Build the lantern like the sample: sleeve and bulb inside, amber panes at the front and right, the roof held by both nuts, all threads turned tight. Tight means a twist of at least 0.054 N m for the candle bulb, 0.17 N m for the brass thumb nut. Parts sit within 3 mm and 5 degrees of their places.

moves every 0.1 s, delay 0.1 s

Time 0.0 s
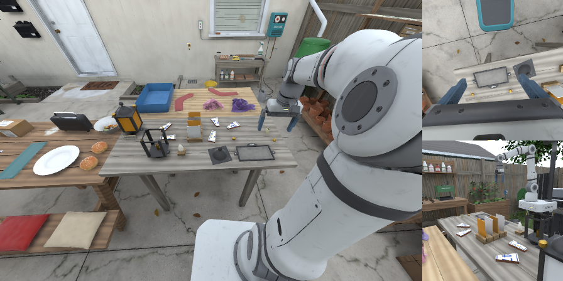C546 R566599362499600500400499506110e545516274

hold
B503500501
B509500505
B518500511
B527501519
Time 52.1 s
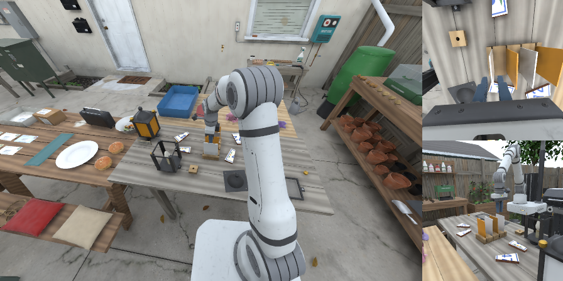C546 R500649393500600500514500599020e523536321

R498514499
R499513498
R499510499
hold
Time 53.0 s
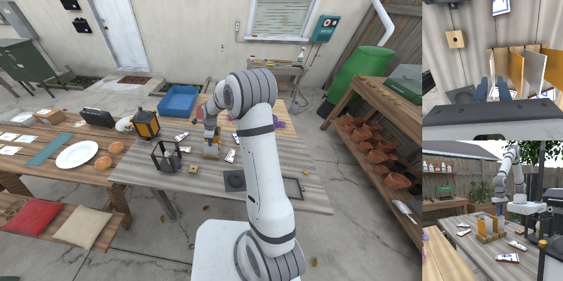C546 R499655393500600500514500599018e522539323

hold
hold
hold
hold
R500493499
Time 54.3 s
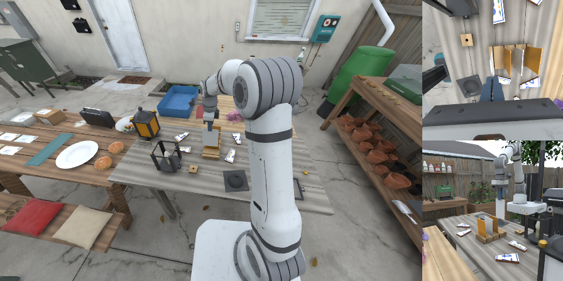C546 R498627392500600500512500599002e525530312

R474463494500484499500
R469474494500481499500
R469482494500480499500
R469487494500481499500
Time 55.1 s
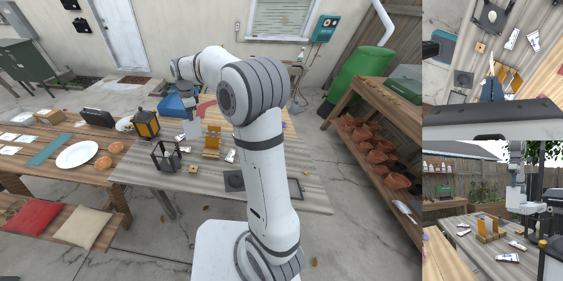C546 R473606387503600502461500592002e518529306

R468494493501480499500
R467496493501480499500
R467497493501481499500
R467498494501481500500
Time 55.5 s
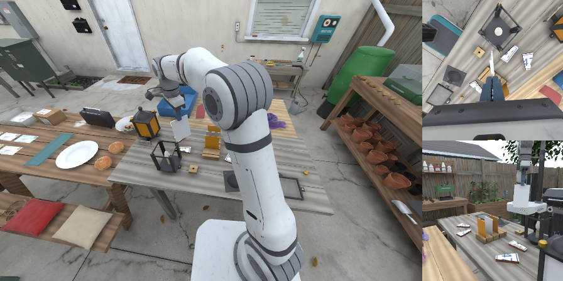C546 R460603383504600504436499577002e512531306

R467499493501481500500
R467500493500481500500
R466500493500481500500
R466500493501481500500
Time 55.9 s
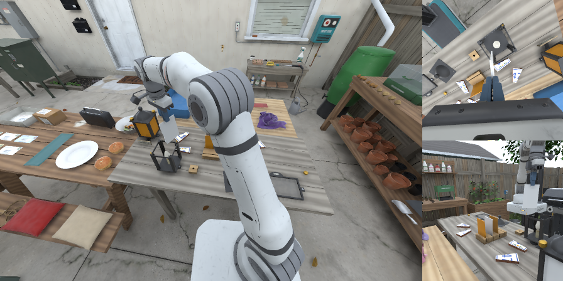C546 R446603380503600506417499556002e505534307

R466500493501481499500
R467500493501481499500
R467501493501481500500
R470508494501483500500
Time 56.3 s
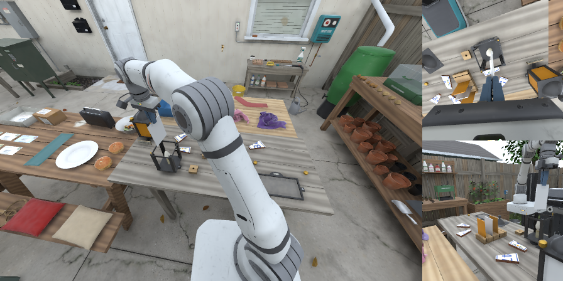C546 R432603377502600508405500531002e498538307

R475515494501485500500
R485519497500491500500
R495516499
R500509500
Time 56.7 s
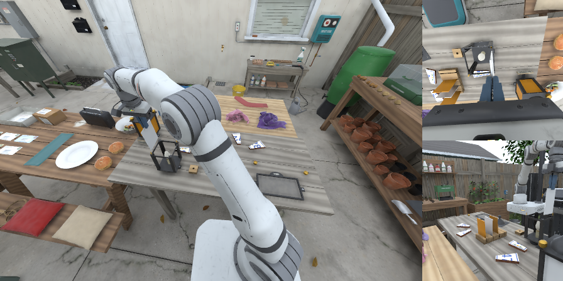C546 R423610375501600509401500514002e492542308

hold
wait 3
R501499500
hold
hold
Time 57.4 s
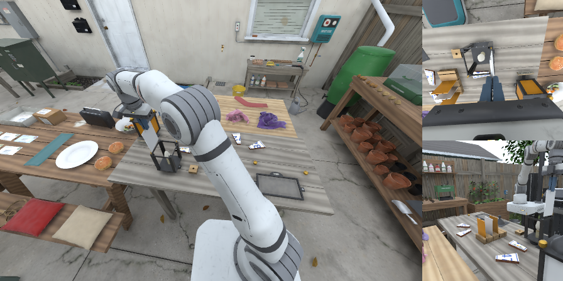C546 R423611375501600509401499514002e491542308

R500499500
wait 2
R500501499501499500500
R499503498501499499500
R499504497500499499500
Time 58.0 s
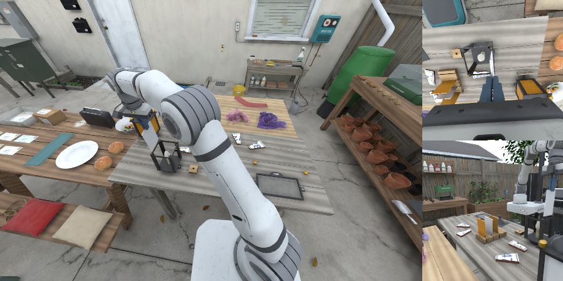C546 R423611375501600509401499514002e492542308

R499505498500498500500
R500505499
R501504498
R501504498500501500500
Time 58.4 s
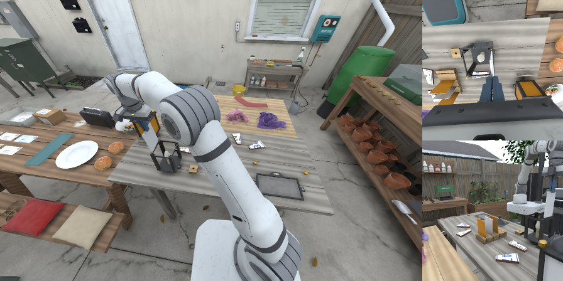C546 R422613374501600509401500512002e491542307

R501505500
R501505501499502500500
R500505502498501500500
R500505502498500500500
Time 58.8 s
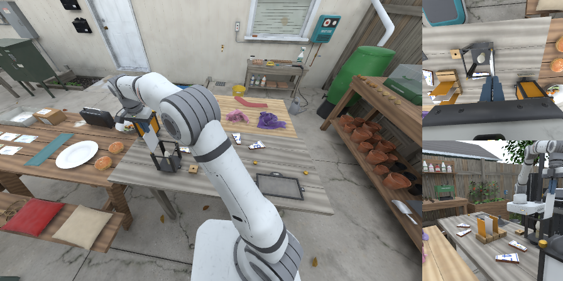C546 R423615374501600509401500513002e491542308

R500504502498500500500
R501502501
hold
hold
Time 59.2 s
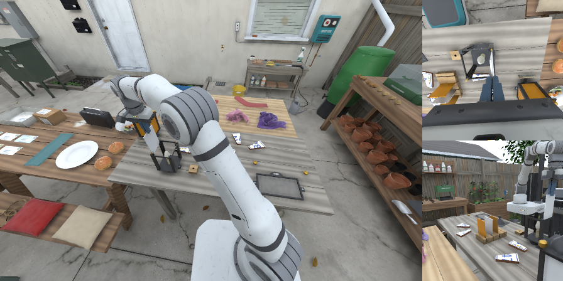C546 R423617375501600507401500513002e491544309

R500506501499500500500
R500514503497500500500
R500525505496500500500
R500534504496500501500
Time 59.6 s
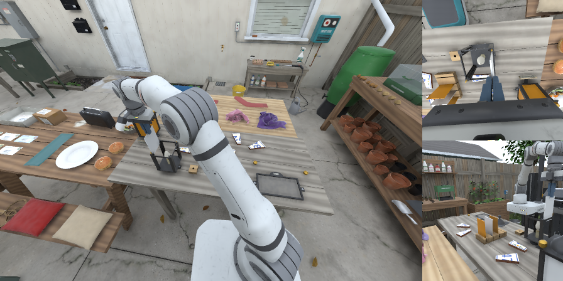C546 R423619376501600506401500513002e490545311

R500543502
R500546501
R500541500
R500531500500500500500
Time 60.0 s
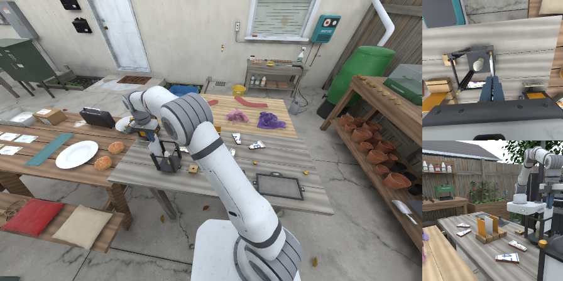C546 R423636377500600501401500514002e487550315

R500520500
R500512500
R500505500
hold
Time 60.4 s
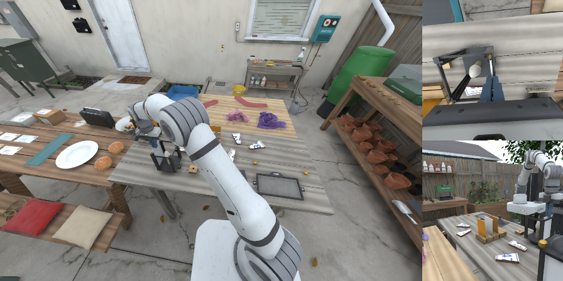C546 R423646377500600501401500514002e486553317

hold
R500499500500500500513
hold
hold
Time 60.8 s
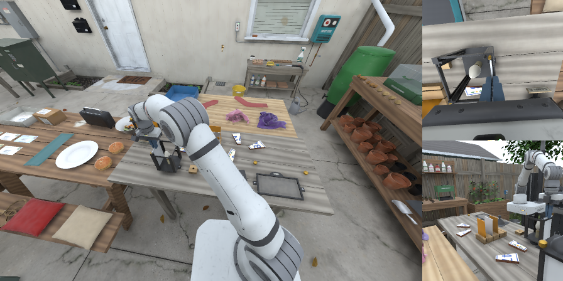C546 R423647377500600501401500514002e486553317

hold
R500499500
R500493500
R502486500500499500505
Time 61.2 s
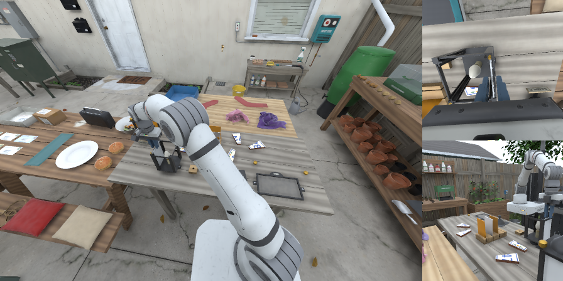C546 R423646377500600501401500514015e486553317

R510478503500494500500
R520476507500489500500
R529482511499484500500
R534493512499481500500
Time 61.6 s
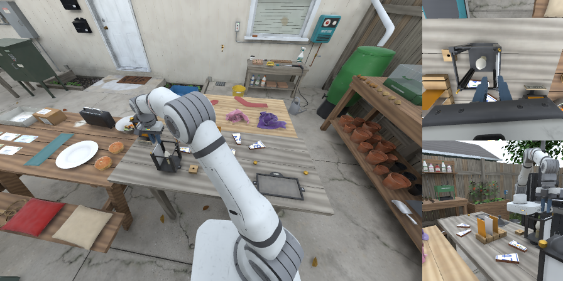C546 R428638379500600501400500503020e489549316

R535499513500480500500
R535500513500480499500
R536499512500480499500
R536500513499480500500
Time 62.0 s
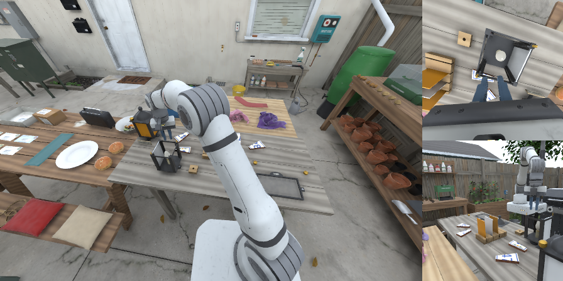C546 R443637385500600501404500474020e497545317

R536500513499480500500
R535501513500480500500
R534501513500480499500
R535502512500480499500
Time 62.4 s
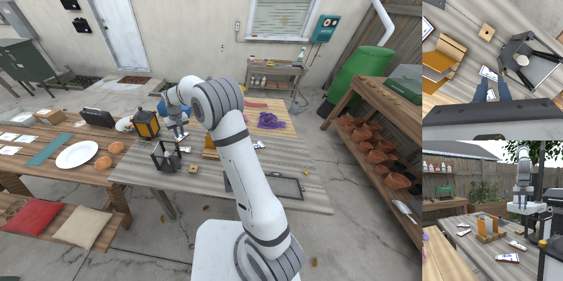C546 R458637391499600500415500447020e505542319

R535503512500480500500
R535504513500479500500
R535504513500479500500
R535505513500480499500
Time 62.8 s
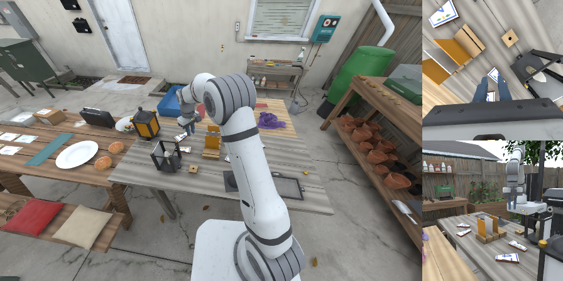C546 R471639396500600500432500427020e511541321

R535506512500480499500
R535507512500480500500
R535507513500480500500
R534506513500480500500
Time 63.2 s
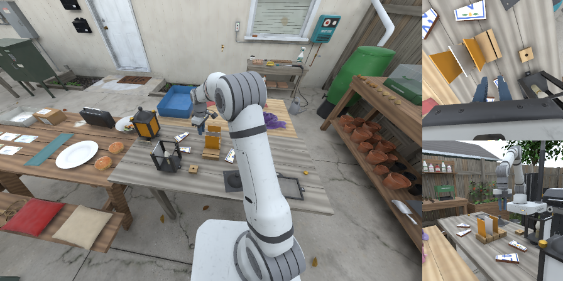C546 R487641402500600500459500409020e517541324

R532508512500481499500
R528511510500484499500
R519514507500489500500
R509513503500495500500
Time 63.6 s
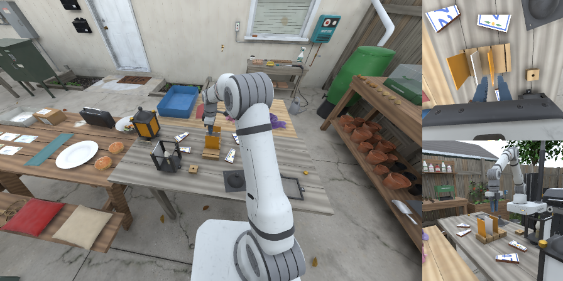C546 R500646407500600500484500401020e523542328

R503508500
hold
R500500500500500500500
hold
R500501500
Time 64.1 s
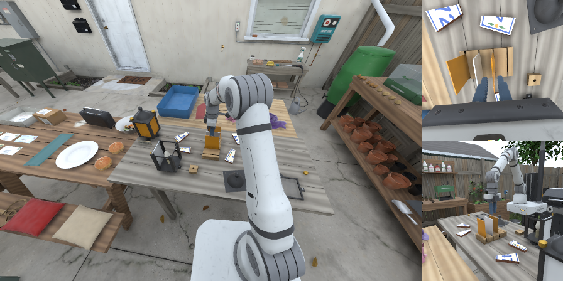C546 R501648407500600500486500401020e523544329

R499503500
R499507500
R499511500
R499514499
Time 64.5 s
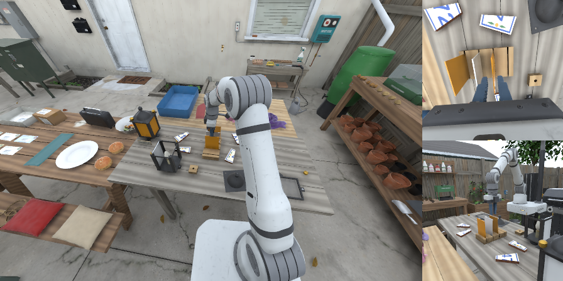C546 R501650408500600500486500401020e523544330

R499512499
R499509500
R500505500
hold
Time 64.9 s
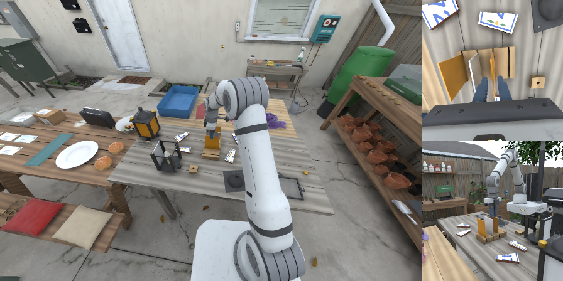C546 R500655407500600500486500401020e523546332

hold
R500499500500500500480
hold
hold
hold
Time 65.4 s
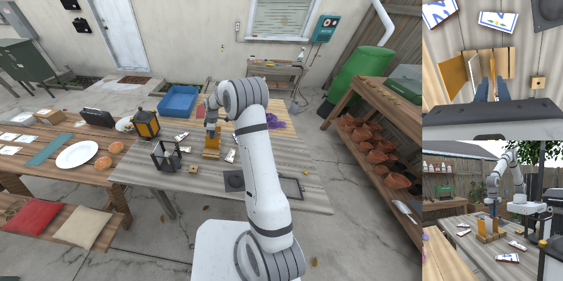C546 R501656407500600500486500401013e522547332

hold
hold
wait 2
R500493500
R500485500
